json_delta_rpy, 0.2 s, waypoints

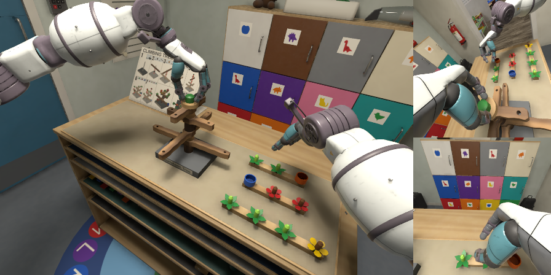R 899 -244 152, 14 47 -87, 96 -29 -1, 13, tips 21 35 153, 23 81 155, 9 55 93. L 823 72 273, 1 1 -100, -49 87 1, 28, tips 24 -34 154, 34 -82 155, 8 -82 154. Base. Camera 277 -255 572, 73 34 -59, 46 -88 7

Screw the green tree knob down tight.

{"right": {"position": {"x": -0.3, "y": 0.2, "z": 0.2}, "thumb": {"thumb_x": 0.0, "thumb_y": 0.2, "thumb_z": 0.0}, "index": {"index_x": -0.1, "index_y": 0.3, "index_z": 0.1}, "middle": {"middle_x": 0.5, "middle_y": 0.0, "middle_z": -0.4}}, "left": {"position": {"x": -0.8, "y": -0.6, "z": 0.0}, "rotation": {"roll": 0.0, "pitch": 0.0, "yaw": -0.5}, "grip": 0.18, "thumb": {"thumb_x": -3.0, "thumb_y": -3.0, "thumb_z": -1.0}, "index": {"index_x": -1.0, "index_y": 6.0, "index_z": 0.0}, "middle": {"middle_x": 1.0, "middle_y": -0.3, "middle_z": 0.2}}, "base": {"forward": 0.3, "left": -0.1, "turn_left": 0.0}}
